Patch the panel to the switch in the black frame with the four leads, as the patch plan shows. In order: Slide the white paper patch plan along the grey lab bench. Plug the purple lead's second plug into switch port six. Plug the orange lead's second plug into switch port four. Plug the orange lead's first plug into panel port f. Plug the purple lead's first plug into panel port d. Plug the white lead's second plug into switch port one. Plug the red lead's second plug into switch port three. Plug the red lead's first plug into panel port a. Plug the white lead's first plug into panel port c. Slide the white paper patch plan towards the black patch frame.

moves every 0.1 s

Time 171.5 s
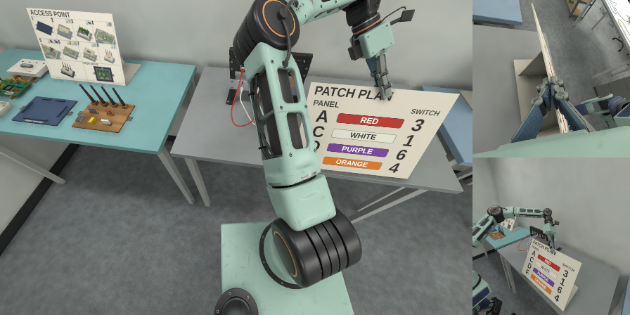C558 R606594368551571451487450414002e510543339

R462502509
R471503506
R483503503
R492503502
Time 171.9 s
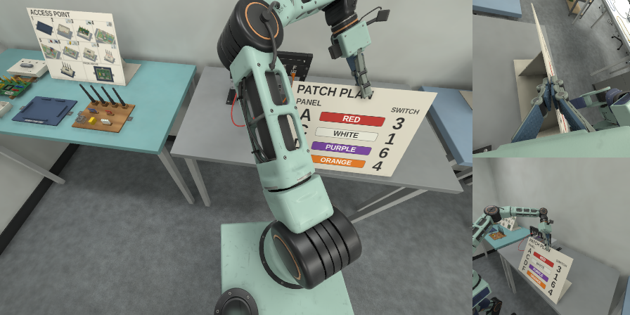C558 R595596370551571451488449415002e503543337

hold
hold
R500500500
hold
R500501500500500500524
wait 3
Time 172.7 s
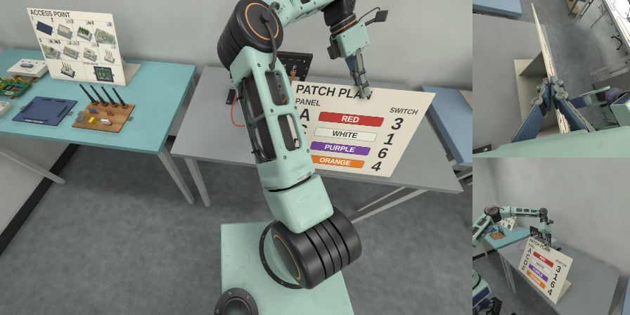C558 R595596370551571451488449415002e503544337

hold
hold
hold
hold
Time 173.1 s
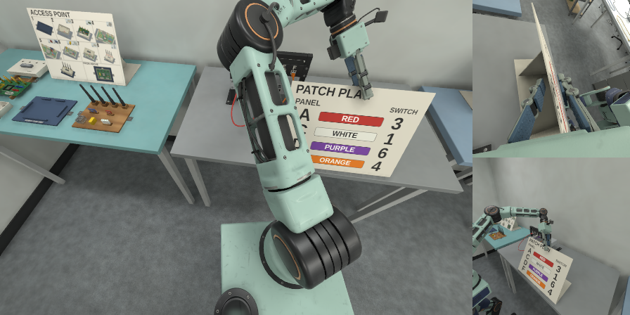C558 R595596370551571451488449415030e503544337

R500499500
R497495503
R494490506
R489483511
